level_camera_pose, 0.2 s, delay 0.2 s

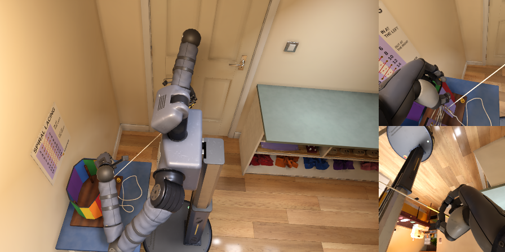R 103 1202 1077, 40 12 -91, 19 96 21, 0, tips 18 38 106, 19 52 108, 7 44 65, -10 42 58, -22 41 53. L -295 1235 702, 16 94 29, 60 14 -79, 26, tips 15 -26 124, 21 -67 125, 4 -68 125, -12 -68 122, -28 -70 109. Base. Camera 1600, 6 79 61, 100 -7 0
R526801519540512409519596521000t500500500i500500500m500500500r500500500l500500500 L426809425516594529560514421026t500500500i500500500m500500500r500500500l500500500 B500500500

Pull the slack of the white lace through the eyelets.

R545788537540509409523595519000t500503498i501496498r499500499 L431808428510592538569521431026i500500501l501500500
